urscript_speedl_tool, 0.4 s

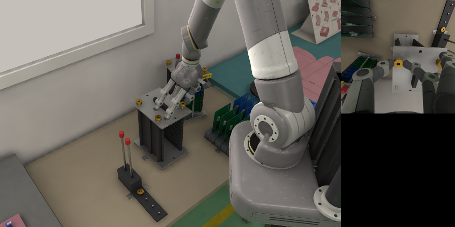R 60 794 975, -10 100 2, -76 -6 -65, 20, tips 0 -22 176, 30 106 171, 0 21 178, -30 106 170. Base. Camera 1826, 1 66 75, 100 -1 0

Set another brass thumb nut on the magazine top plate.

speedl(in_tool([0.000, 0.001, 0.001, 0.00, 0.00, 0.00]), a=5)
rq_move(215)
set_thumb([0.000, -0.016, 0.005])
set_index([0.000, 0.000, 0.000])
set_middle([0.000, 0.020, 0.005])
set_ring([0.000, 0.000, -0.002])
set_base([0.000, 0.000, 0.000])
